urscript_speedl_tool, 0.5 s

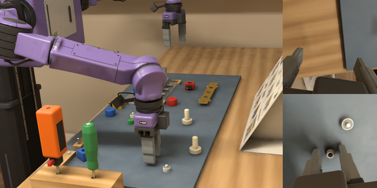R -8 525 1015, 0 100 0, -32 0 -95, 34. L 108 422 1796, 0 100 0, -62 0 -78, 94. Base. Camera 558, -2 34 94, 100 7 0

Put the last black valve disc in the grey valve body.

speedl(in_tool([-0.001, 0.001, -0.017, 0.01, 0.00, 0.00]), a=5) # right
rq_move(255) # right
speedl(in_tool([0.000, 0.000, 0.000, 0.00, 0.00, 0.00]), a=5) # left
rq_move(0) # left
set_base([0.000, 0.000, 0.000])
